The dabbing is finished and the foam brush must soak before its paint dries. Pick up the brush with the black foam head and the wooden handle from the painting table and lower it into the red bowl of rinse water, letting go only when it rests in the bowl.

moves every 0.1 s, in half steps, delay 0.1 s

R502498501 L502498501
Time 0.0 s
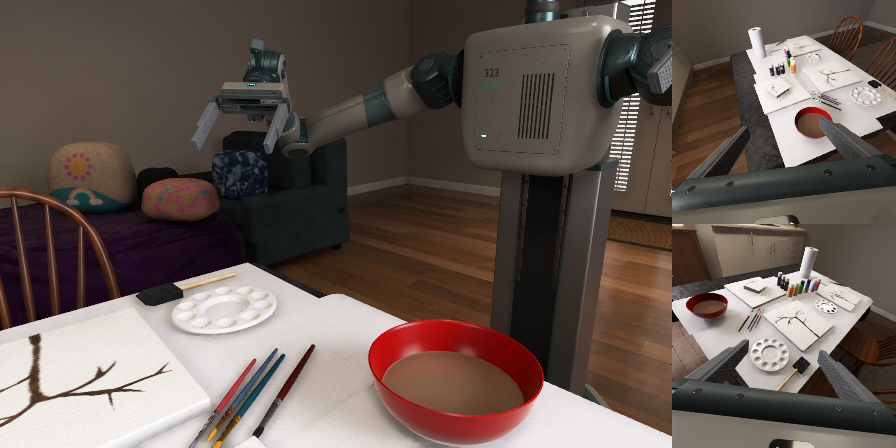C515 R448520449484557419402496517128e467525576 L580500342428561465455498589128e699506358

R500504500500502500500
R497512500501506498500
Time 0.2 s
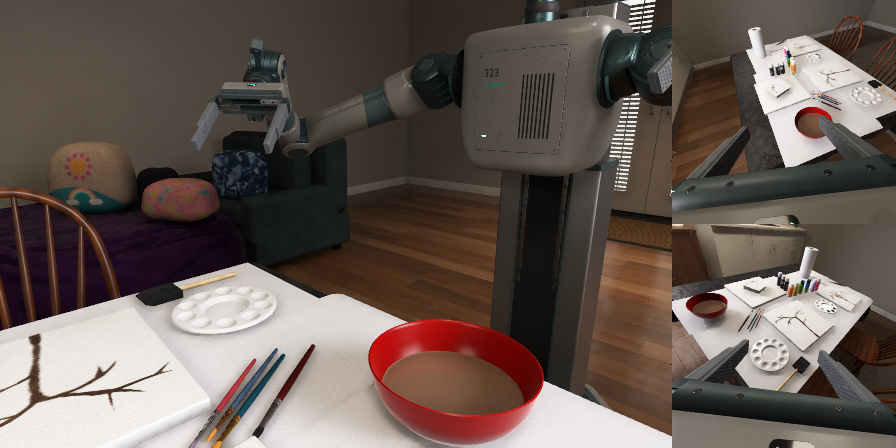C515 R448520449484557419402496517128e467525576 L580500342429561465455498589128e699506358

R494530498505512497500
R490550496509520492500
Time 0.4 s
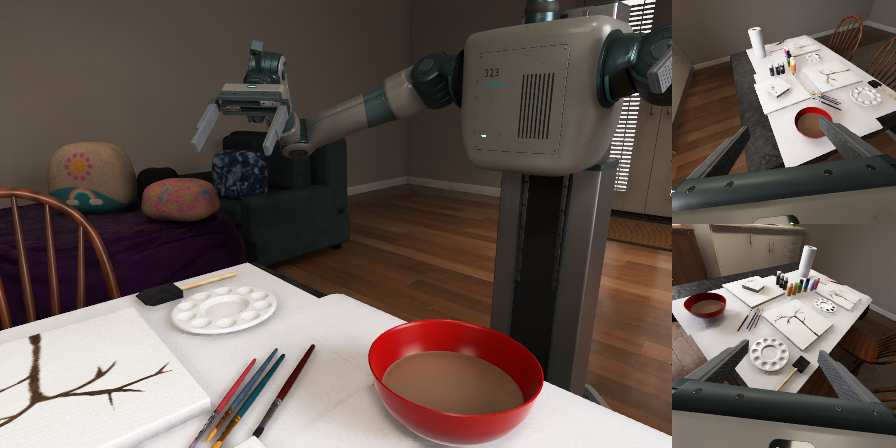C515 R447521449482557420402496519128e467526576 L580500342429561465455498589128e699506358

R485572495514528491500
R481586494515534489475
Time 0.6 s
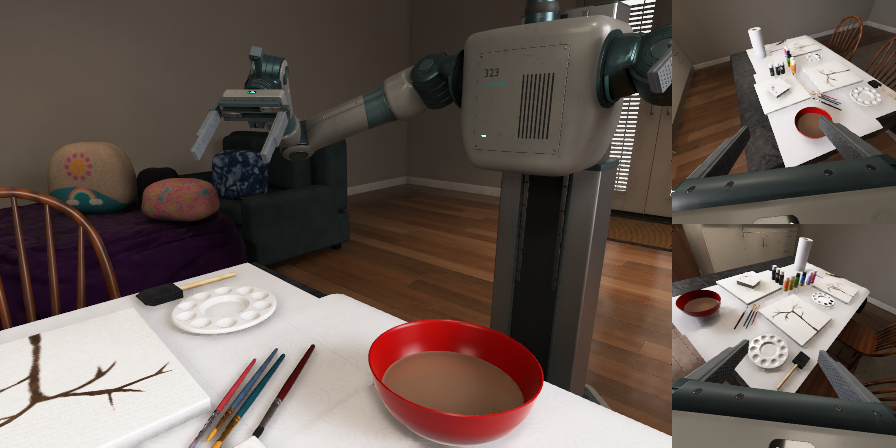C515 R446526448479560423403498524128e467527574 L580500342429561465455498589128e699506358

R481596494518538489500
R481600494519538487460
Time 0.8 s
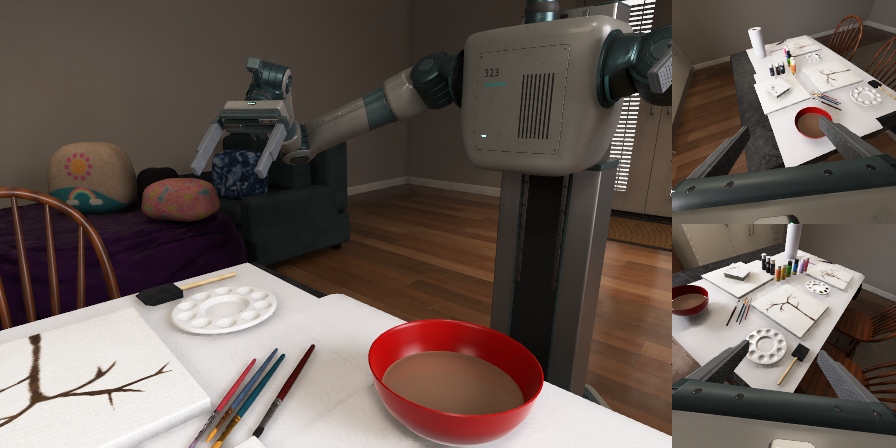C515 R444534448474564428406499534111e467530571 L580500342429561465455498589128e699506358

R481600494519540487468
R481600494519540487464
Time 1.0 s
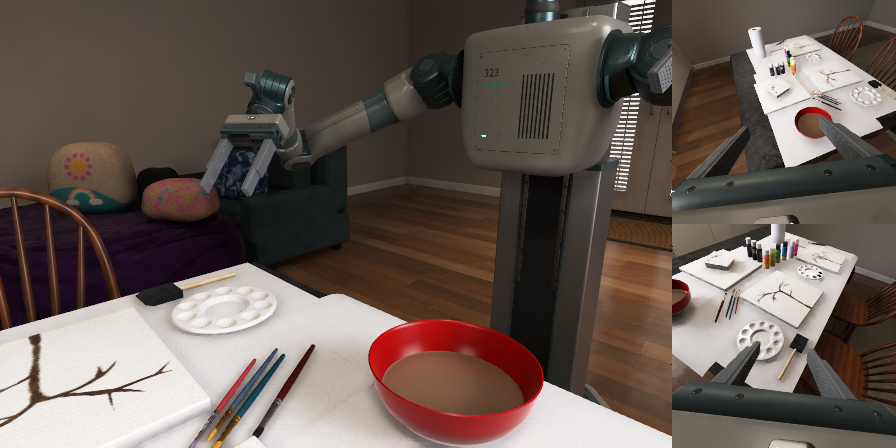C515 R443542447469569435410501544074e467533567 L580500342429561465455498589128e699506358

R480598493519540487500
R478596492519538487500
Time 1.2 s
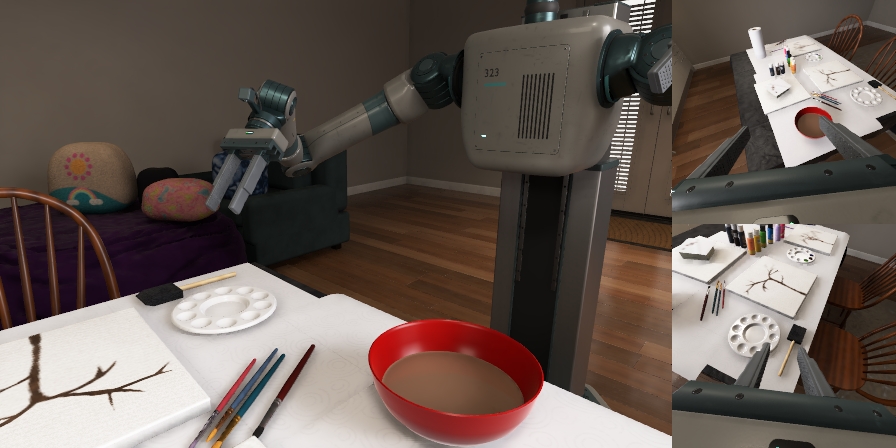C515 R441551446464574443416502554051e467537562 L580500342429561465455498589128e699506358

R478586492518536489500
R479572490515530492500
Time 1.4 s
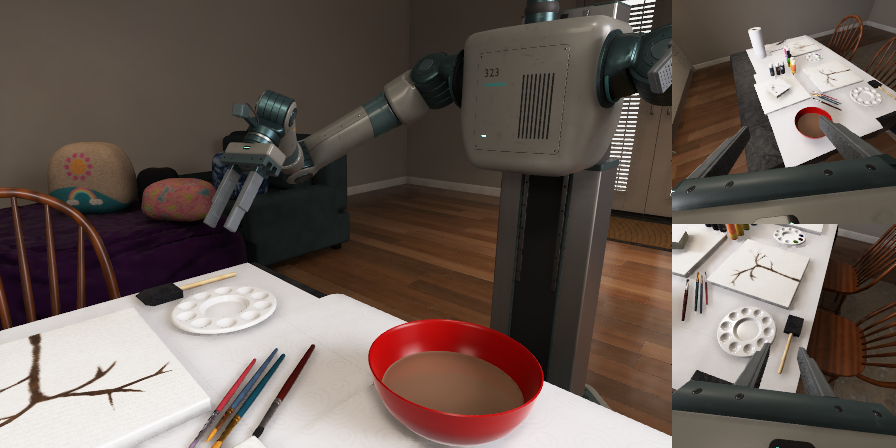C515 R439559445462578451422502563051e468541557 L580500342429561465455498589128e699506358

R485552493511524494500
R490534496507516495500
